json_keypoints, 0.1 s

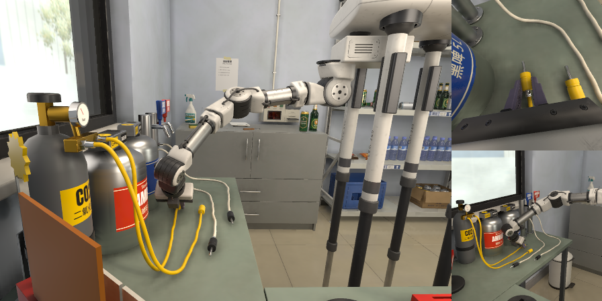R 746 260 17, 15 -66 -74, -98 -21 -1, 20. Base. Camera 464 1021 390, 16 -96 -22, -99 -17 3
{"arm": {"points": [728.8, 338.9, 105.8, 765.9, 264.2, 17.3, 726.5, 255.9, 16.9]}, "base": [0.0, 0.0, 0.000]}

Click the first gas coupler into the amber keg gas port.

{"arm": {"points": [728.1, 338.5, 110.4, 755.3, 261.7, 21.7, 735.8, 257.6, 21.5]}, "base": [-0.2, 0.0, 0.000]}
